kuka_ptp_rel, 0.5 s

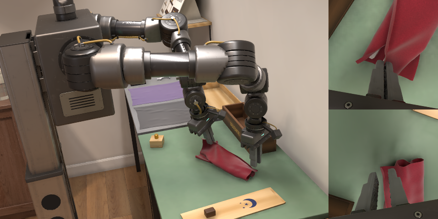R joints 89 21 -122 81 -58 4 29, 565 -221 41, -1 0 -100, -84 -54 1, 18. L joints 88 -20 -118 83 -74 -12 131, 468 -59 66, 28 13 -95, -85 -43 -31, 2. Torso joints 787. Base. Camera 41 -1227 749, 20 89 -40, 96 -27 -10

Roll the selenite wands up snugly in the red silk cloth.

R: PTP_REL {A1 -2.60, A2 -1.26, A3 -0.56, A4 -3.33, A5 1.58, A6 -0.58, A7 -2.03}
R: GRIP(10.5)
L: PTP_REL {A1 -0.01, A2 0.08, A3 -0.01, A4 0.03, A5 0.06, A6 -0.02, A7 -0.06}
L: GRIP(0.0)
